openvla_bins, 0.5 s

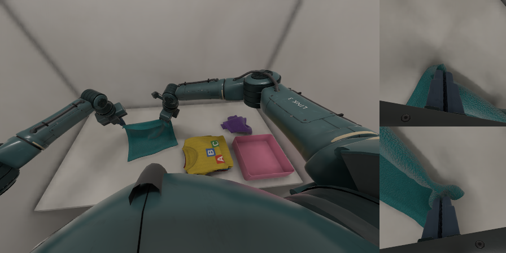R -117 -34 672, -23 45 86, 34 -79 50, 2. L -348 -19 648, -3 37 93, 84 -50 23, 2. Base. Head -14 50. Camera 1401, 0 -64 -77

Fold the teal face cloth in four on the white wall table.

128 127 133 129 128 128 0 127 127 133 128 128 128 0 128 128 128 128 128
